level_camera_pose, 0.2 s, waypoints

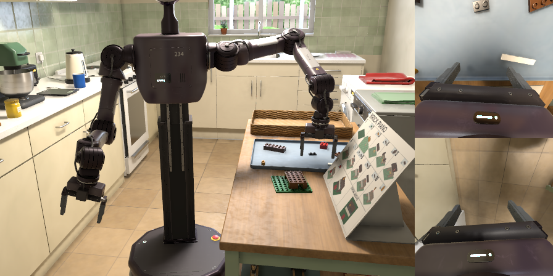R -424 639 1100, -27 96 0, 96 27 -1, 110. L 433 566 1427, -1 100 0, 96 1 -26, 109. Base. Camera 623, -1 33 95, 100 2 0
R394660525473596500596527499110 L608642607499600500596501474109 B500500500

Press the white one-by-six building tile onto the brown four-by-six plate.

L621642607500600500595500468109
